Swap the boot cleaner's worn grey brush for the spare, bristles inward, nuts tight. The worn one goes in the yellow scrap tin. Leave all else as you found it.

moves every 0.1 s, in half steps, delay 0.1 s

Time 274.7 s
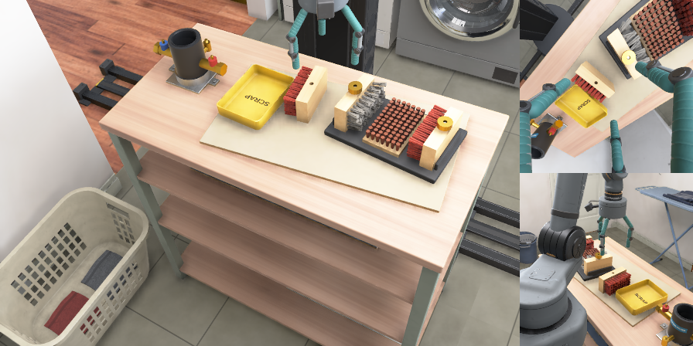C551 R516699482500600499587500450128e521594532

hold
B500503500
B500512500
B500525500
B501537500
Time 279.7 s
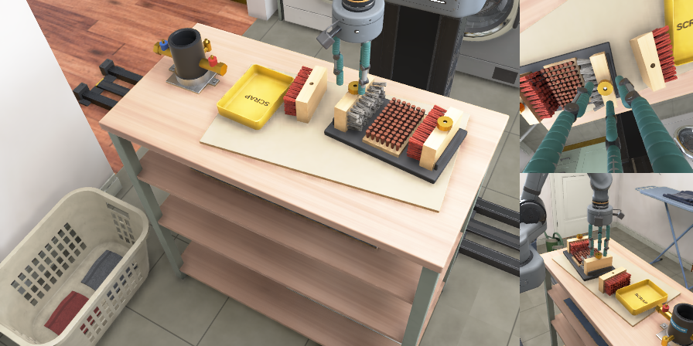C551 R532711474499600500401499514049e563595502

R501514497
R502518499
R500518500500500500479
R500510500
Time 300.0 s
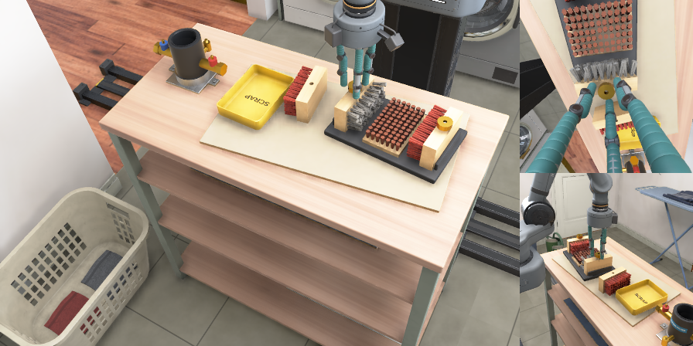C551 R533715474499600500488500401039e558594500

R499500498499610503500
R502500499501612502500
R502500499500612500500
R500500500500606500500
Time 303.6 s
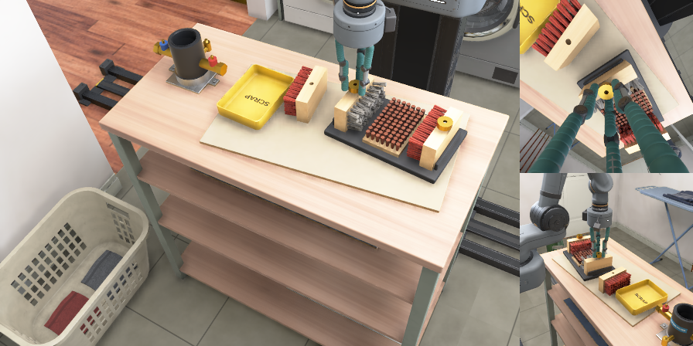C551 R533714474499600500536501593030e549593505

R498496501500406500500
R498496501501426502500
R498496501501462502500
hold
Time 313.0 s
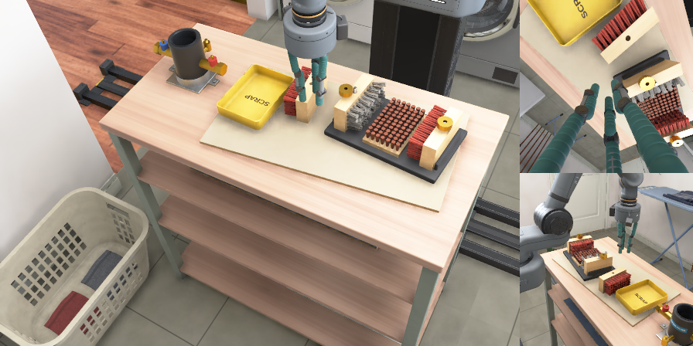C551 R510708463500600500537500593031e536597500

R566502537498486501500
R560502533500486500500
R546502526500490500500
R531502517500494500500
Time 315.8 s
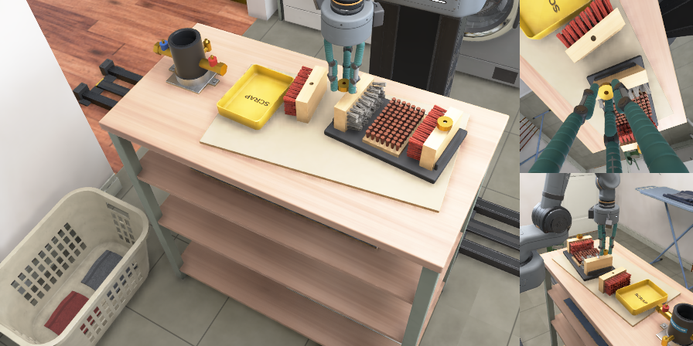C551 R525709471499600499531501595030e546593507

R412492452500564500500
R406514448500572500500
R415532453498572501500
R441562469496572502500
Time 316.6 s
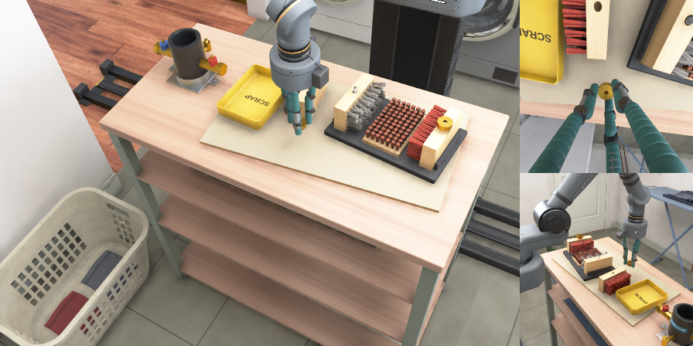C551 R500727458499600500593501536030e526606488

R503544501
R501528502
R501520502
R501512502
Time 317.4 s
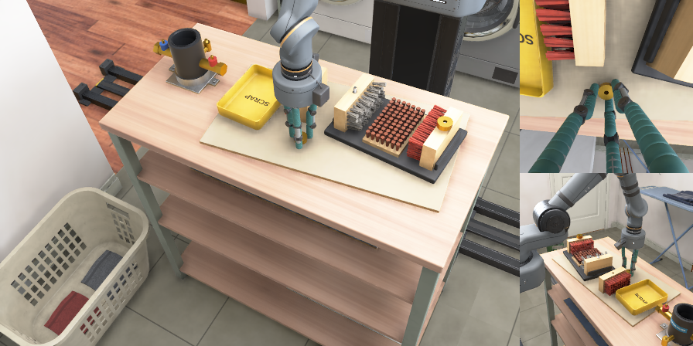C551 R500737458499600500594501534030e522613482

hold
hold
R500500500500500500514
hold
hold
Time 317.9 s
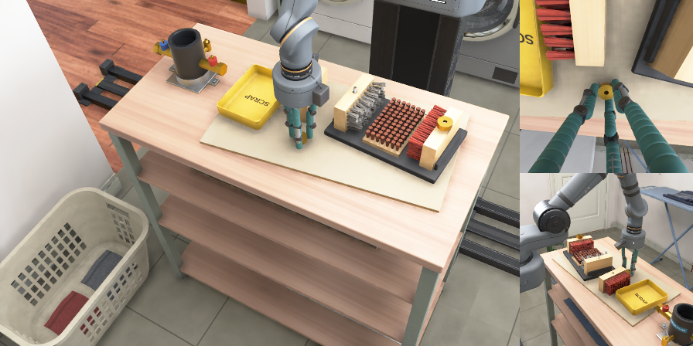C551 R500737458499600500594501534032e522613482

hold
hold
hold
R500494500
R500480500
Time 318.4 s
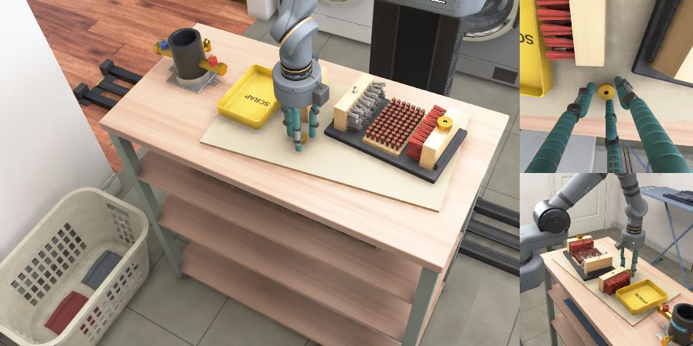C551 R500737458499600500594501534044e522613482

R500458500500504500500
R501430502500510500500
R505408502500522500500
R513400505500540500500
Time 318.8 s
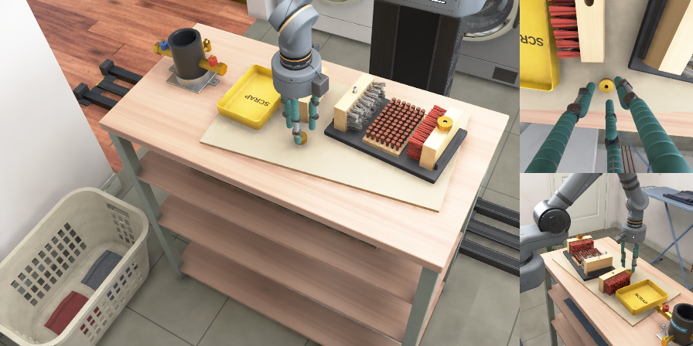C551 R500727458499600499595501531044e525607487

R529408512500554500540
R557436526501558497540
R580464540501560497540
R591486546502560499540
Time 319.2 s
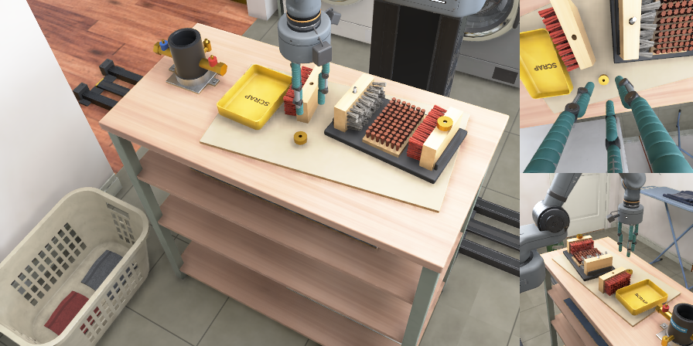C551 R507709461499600499600501495051e537597497

R594498547502556499540
R588502543502552499537
R569506534502542499500
R544514523501530497500
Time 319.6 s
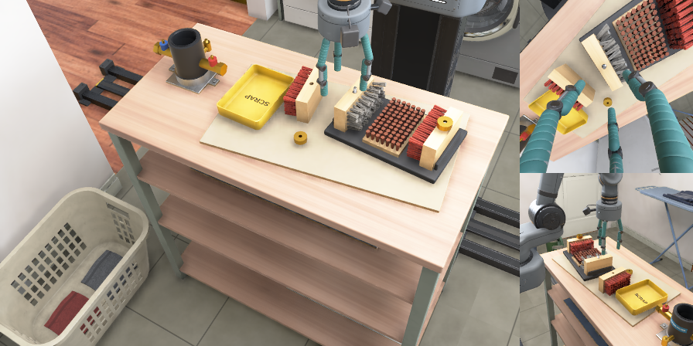C551 R527707470498600499589501454086e553592506

R523516512501518497500
R509508505502508499500
R503502501
hold
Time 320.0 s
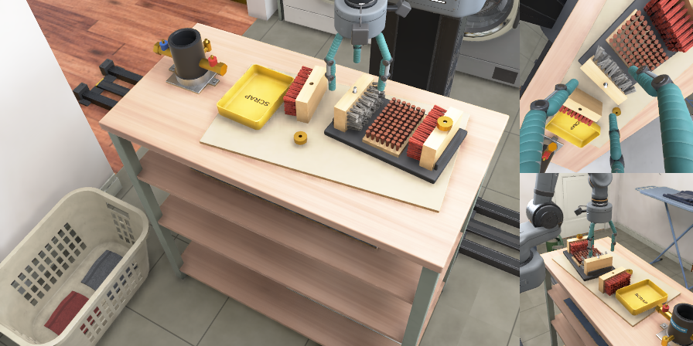C551 R533709474499600500580501441105e557592507

hold
R500520500
R500540500
R500552500
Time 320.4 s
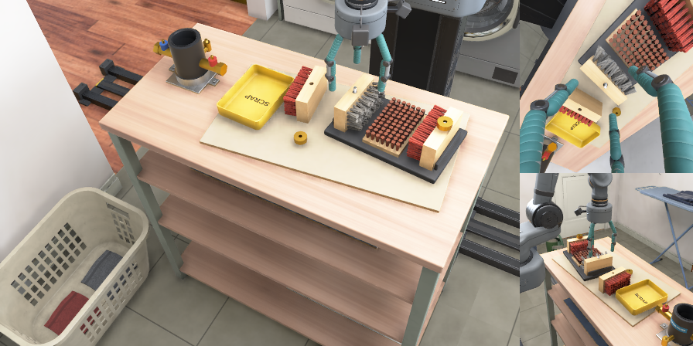C551 R533711474499600500581501441105e556592505

R500554500
R500546500
R500532500
R500516500
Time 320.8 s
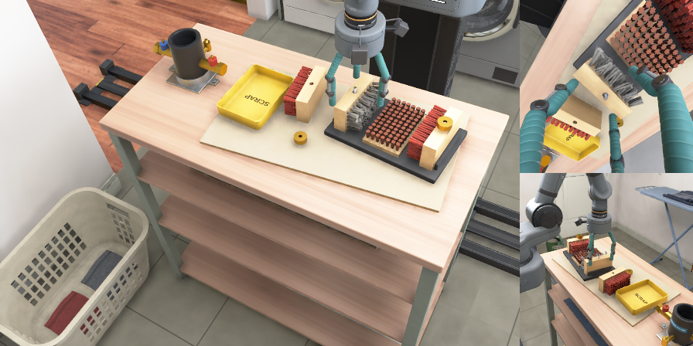C551 R533722473499600500581501441105e550596496

hold
hold
R500500500500500500475
hold
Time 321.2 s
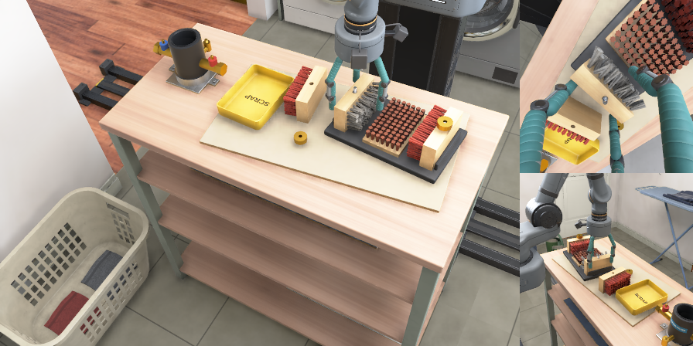C551 R533724473499600500581501441105e549597494

hold
hold
hold
hold
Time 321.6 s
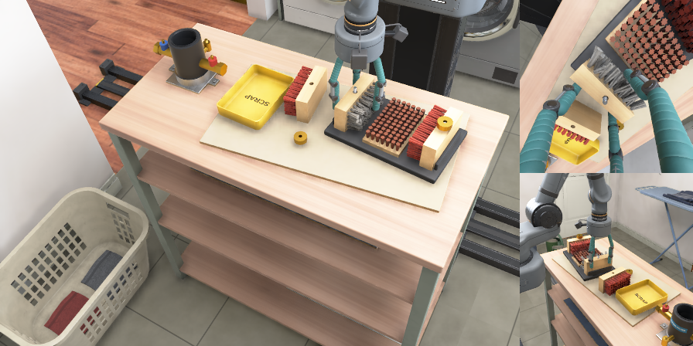C551 R533724473499600500581501441087e549597494

hold
hold
R500484500
R500466500
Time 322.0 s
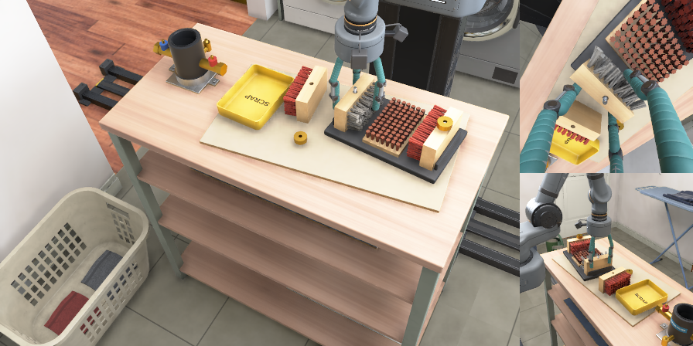C551 R533724474499600500581501441086e549597494

R501450502
R501440502
R500436500
R500438500
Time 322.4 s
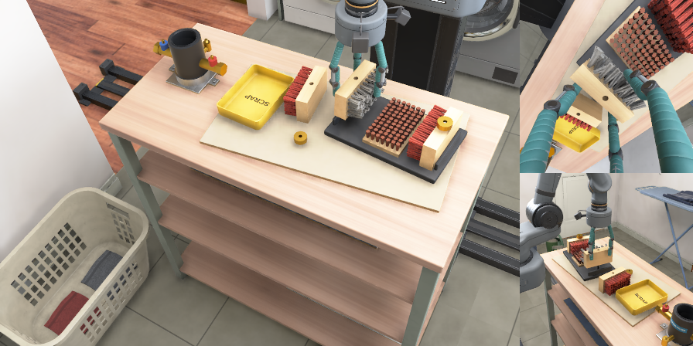C551 R534712474499600500581501441086e555593503

R494438502
R481440506
R448458516
R418478526501500502500
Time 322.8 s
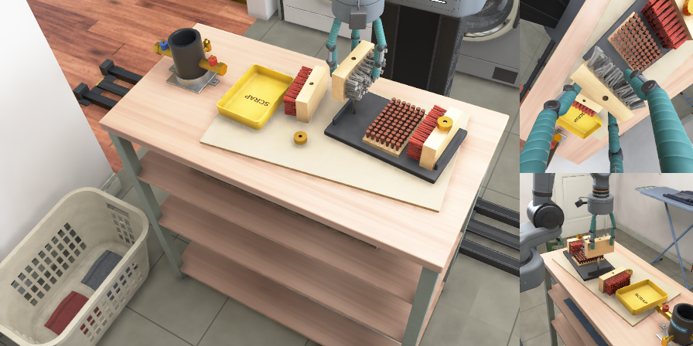C551 R531699475499600500581501441086e560591513

R402494531504498505500
R401498533505498507500
R403500532504498509500
R403500532504498509500
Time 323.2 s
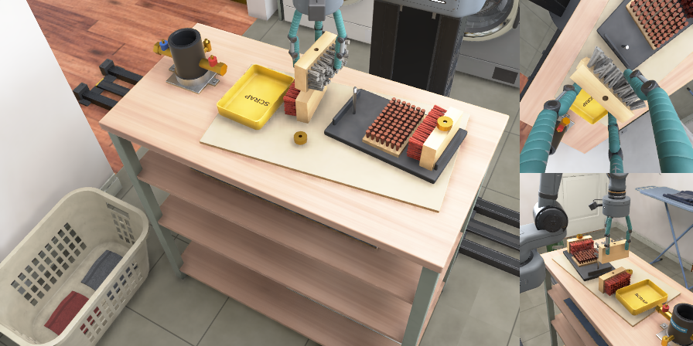C551 R510698482496600503581505442086e550591514

R403500532504498509500
R403500532504496509500
R401500533506496508500
R407504531506498508500
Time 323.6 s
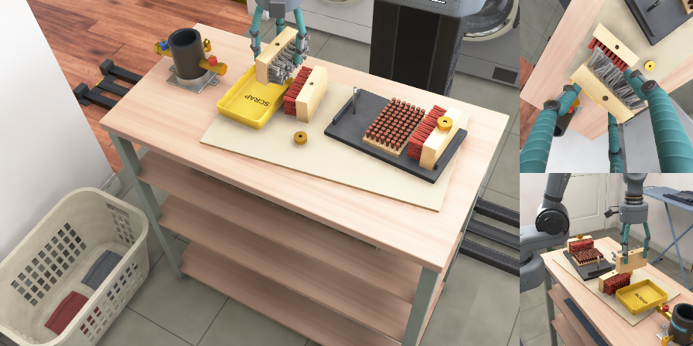C551 R489698490490599506582511444086e539592514

R424520521504498509500
R445536513503498507500
R476536504502498506500
R498528496
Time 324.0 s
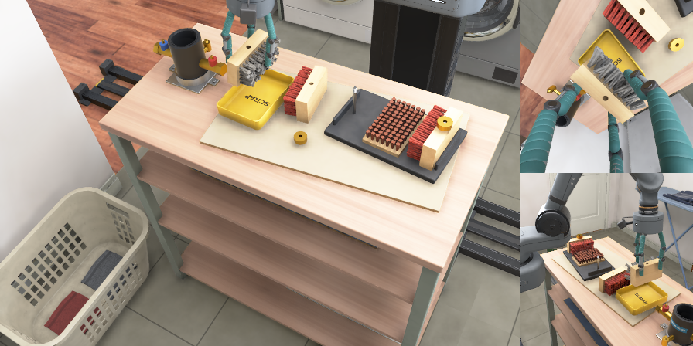C551 R473704494486599509582517446086e527596512

R509514496502500504500
R506504500501500502500
hold
hold
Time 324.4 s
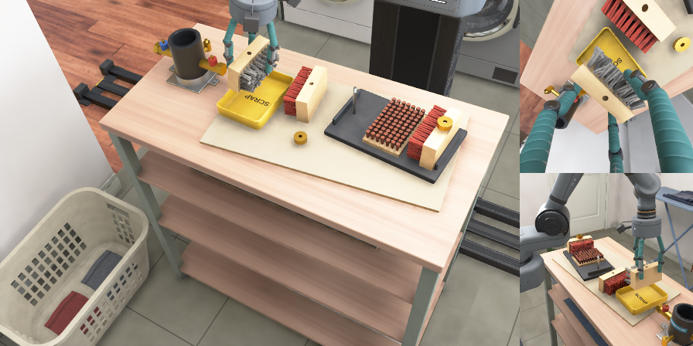C551 R474706494484598510582519446086e526597510

R498512501
R495526504
R490546507
R487558510
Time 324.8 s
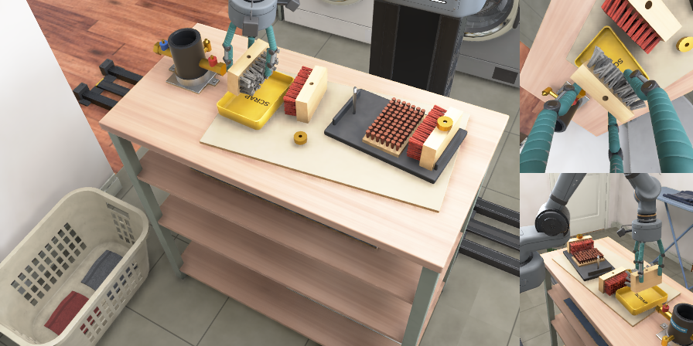C551 R473711495484598510582519446086e524598509

R491560508
R497550503
R502536499
R502524499
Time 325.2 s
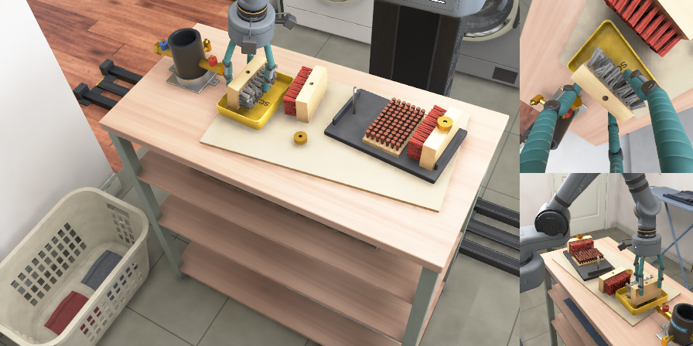C551 R472723496484598510582519446086e516603506

R500518500
R500514500
R500506500
hold
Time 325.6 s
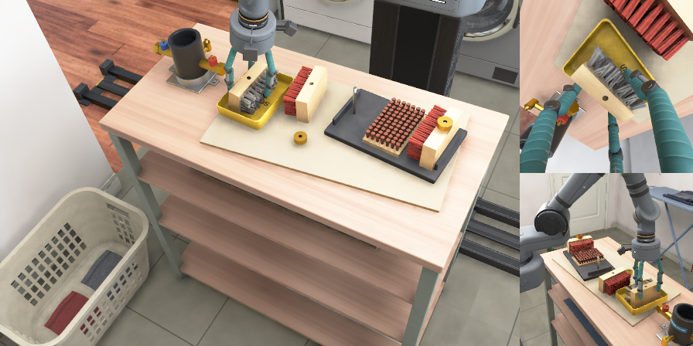C551 R472727496484598509582518446086e513605504

hold
R500500500500500500500
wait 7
R500500500500500500517
hold
hold
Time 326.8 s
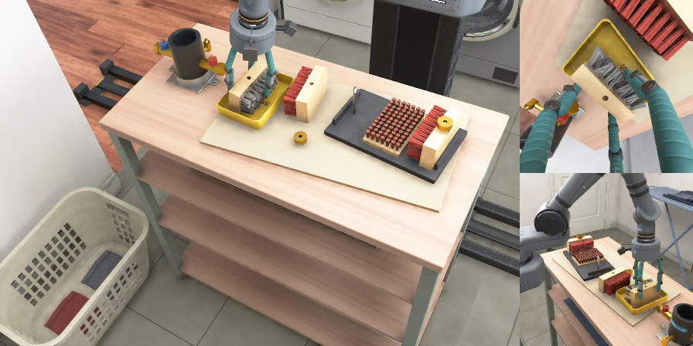C551 R472727496484598509582518446087e513605504

hold
hold
hold
R500496500
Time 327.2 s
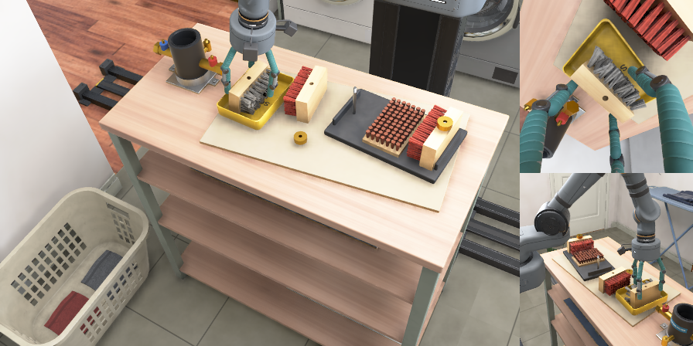C551 R472727496484598509582518446103e513605504

R504482498
R507462497
R515436494498504501500
R528420490497516499500
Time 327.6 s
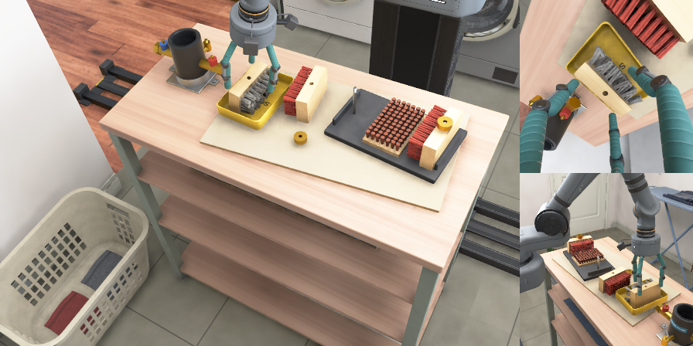C551 R473721495484598509582518446103e516603505

R557428487491540495500
R585448481486560493500
R604474480485570491500
R610494482487572490500
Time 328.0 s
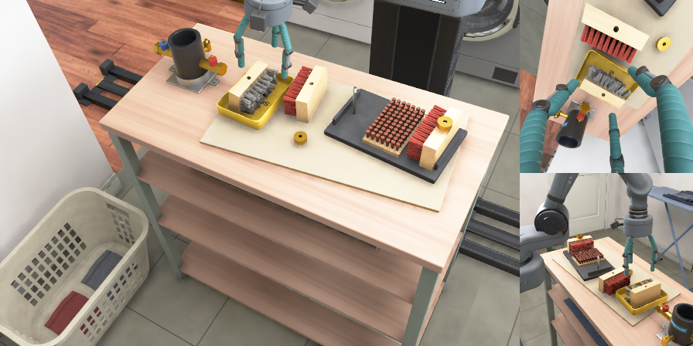C551 R487707492489599506560511421103e531595510

R602510485489566489500
R586520487491558489500
R551526492494544492500
R520528496498526494500
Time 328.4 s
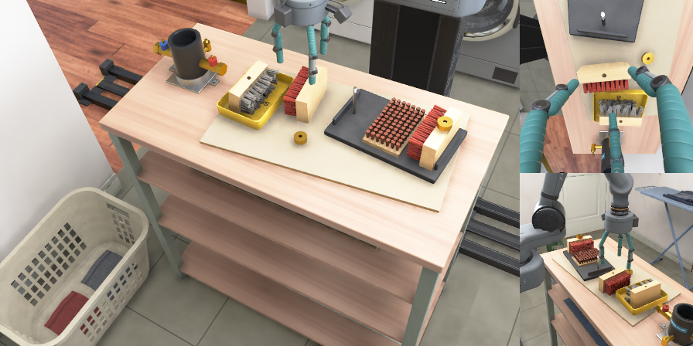C551 R507709488497600500518501402103e543593511

R506520500498512496500
hold
hold
hold
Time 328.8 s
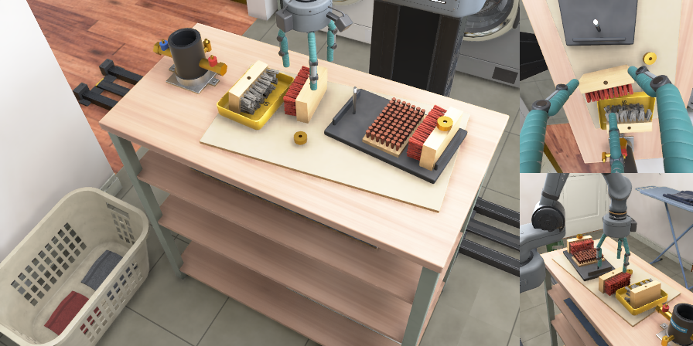C551 R508713488499600499509499400103e541593509

R498512501
R496526502
R497542503
R499550503
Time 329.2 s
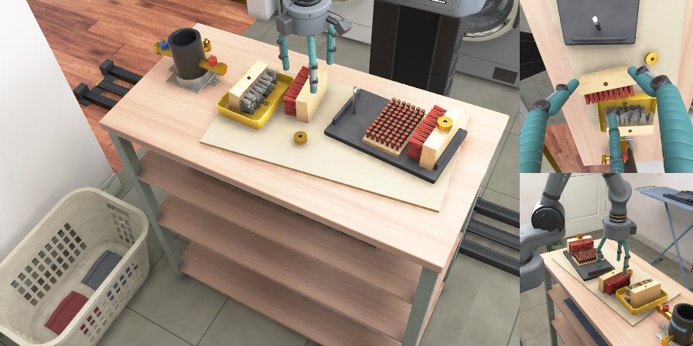C551 R508717488499600499509499400103e539594508

R500546500
R500536500
R503528501
R503522501
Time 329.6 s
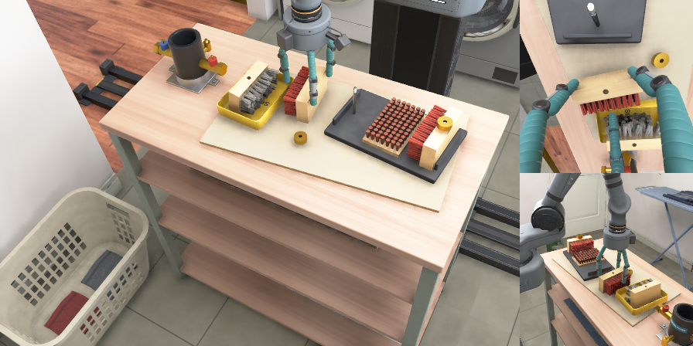C551 R508726488500600500509500400103e531599503

R500512500
hold
hold
R500498500500500500475
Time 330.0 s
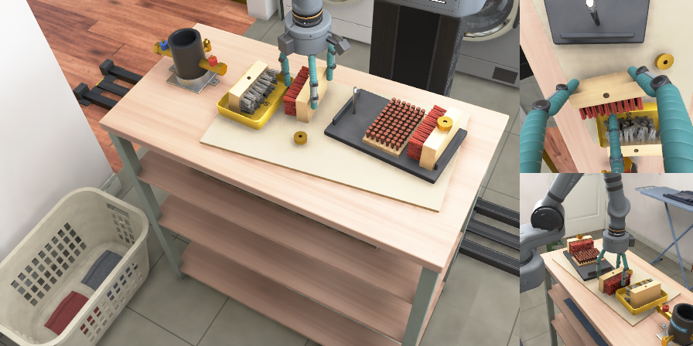C551 R508728488499600499509499400103e529600501

hold
hold
hold
hold
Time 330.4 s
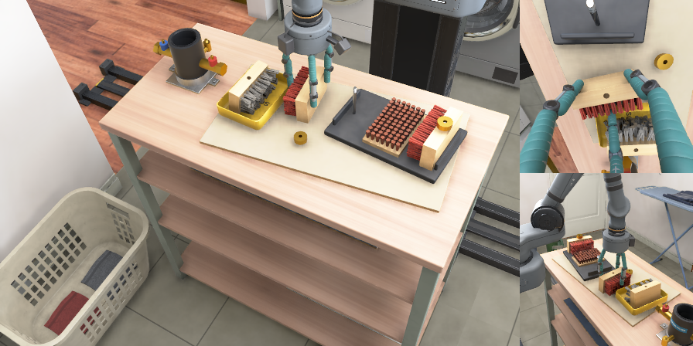C551 R508728488499600499509499400087e529600501

hold
hold
hold
R500484500
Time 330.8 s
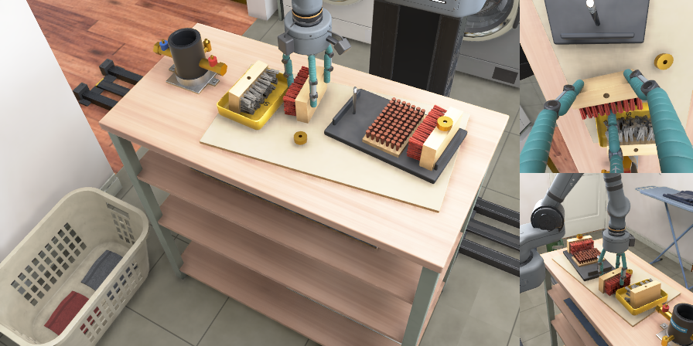C551 R508728488499600499509499400086e529600501

R500464500
R500438500
R500416500500496500500
R502410499500474500500
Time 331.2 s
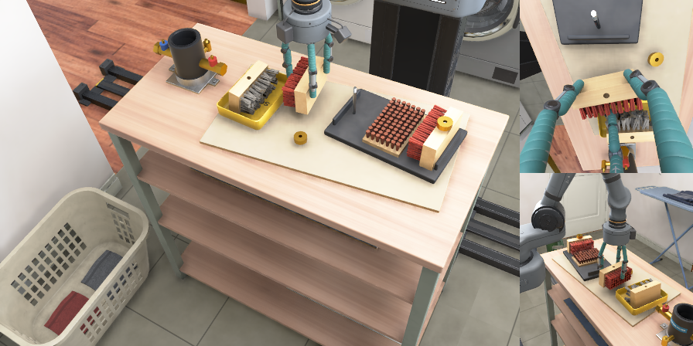C551 R508718488499600499510499400085e535596505

R502416499500450500500
R507436495502424499500
R514456492502406499500
R521472487502398499500e519496514
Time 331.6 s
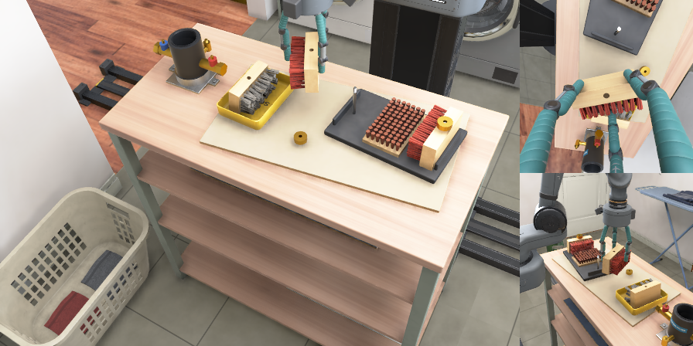C551 R509702488499600499552500414085e547591515

R526480485500398500500
R532486482500396500500
R532490484500396500500
R534496483501398497500
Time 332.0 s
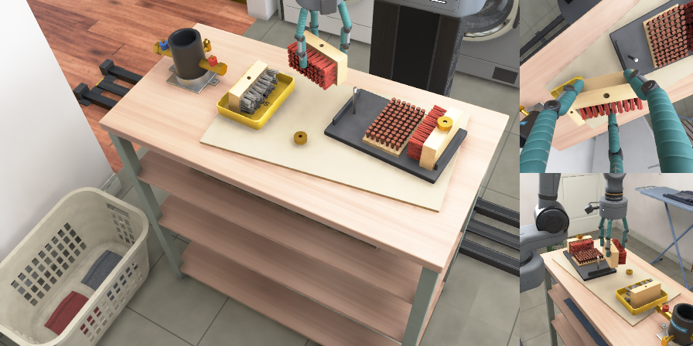C551 R515698484499600500597501476085e551590518

R533498481501398497500
R533500481500398500500
R533500481500398500500
R533498481500398500500
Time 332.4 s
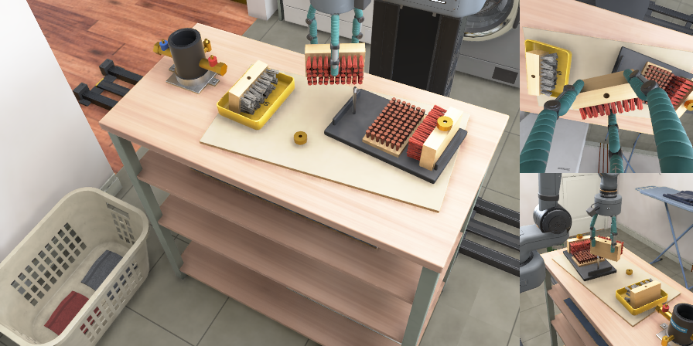C551 R523698480499600500586501552085e551590520

R533500481499400498500
R533502481499408498500
R532504482499420498500
R526512485500448500500
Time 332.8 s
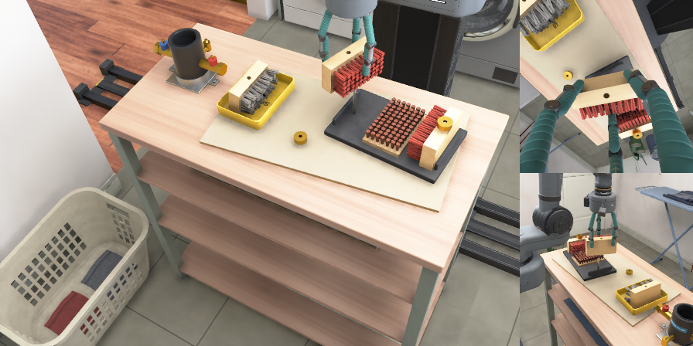C551 R530698476499600500529500596085e550590520

R519518490500474500500
R510512493
R504504498
hold
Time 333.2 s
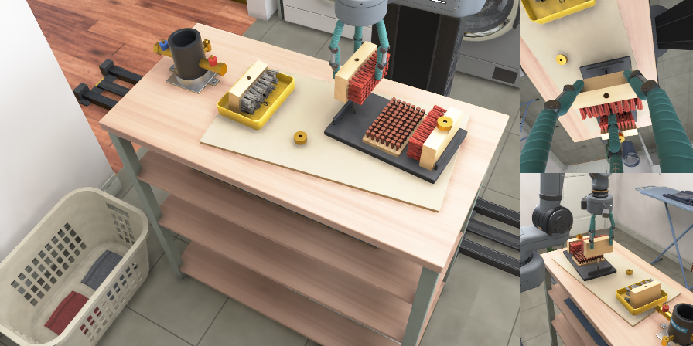C551 R534701473499600500511500599085e550591517

hold
hold
R498502501499500498500
R498506501
R500508500
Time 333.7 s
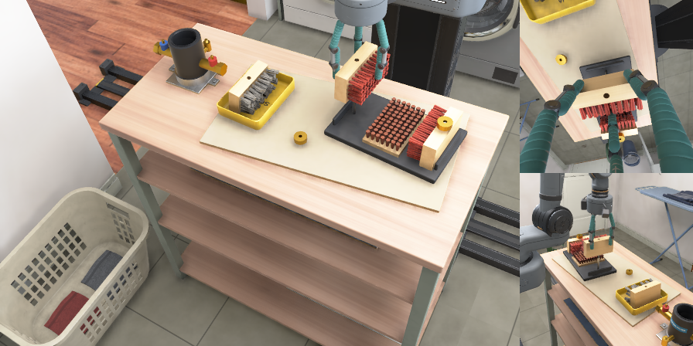C551 R533701473500600500511501599085e550591517

R500510500
R500510500
R500510500
R501510502
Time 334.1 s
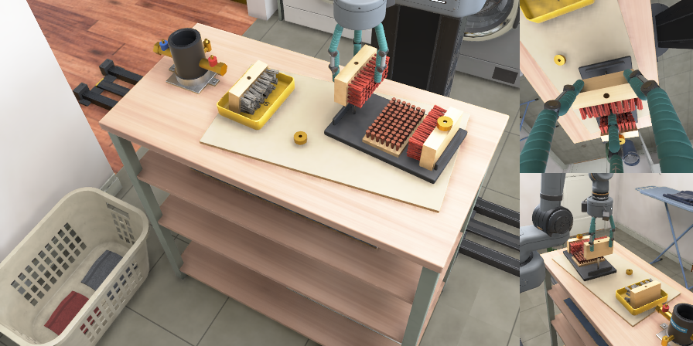C551 R533704473500600499511501599085e549591516

R500510500
R500510500
R500510500
R500510500
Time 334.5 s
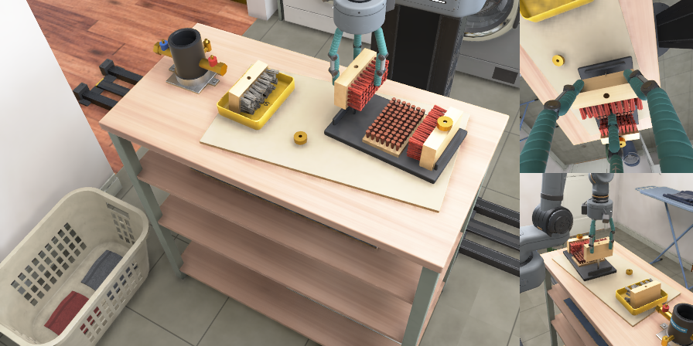C551 R533706474500600499511501599085e548591514

R500510500
R500498500
hold
hold
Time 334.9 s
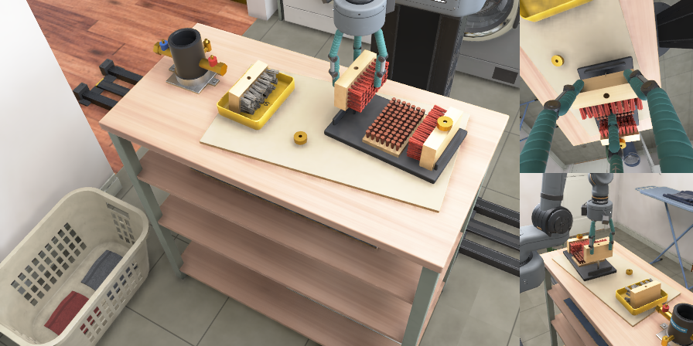C551 R533707474500600499511501599085e548591513

hold
hold
hold
R497496499
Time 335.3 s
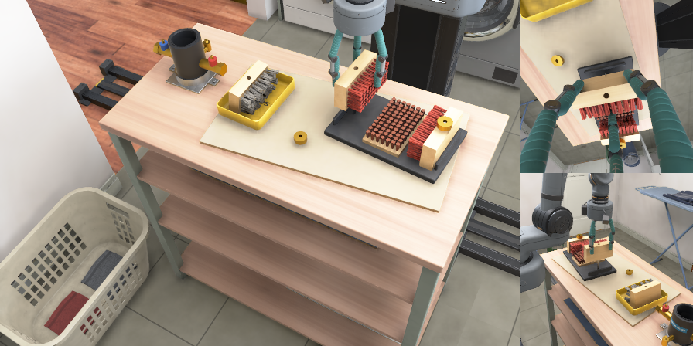C551 R533707473500600499511501599085e548591513

R496494500
hold
hold
hold
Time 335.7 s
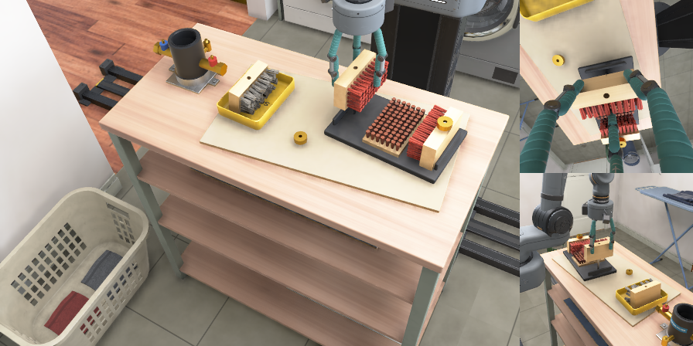C551 R533706473500600499511501599085e548591514

R503498503
R506498504
R505500502500500500500
hold
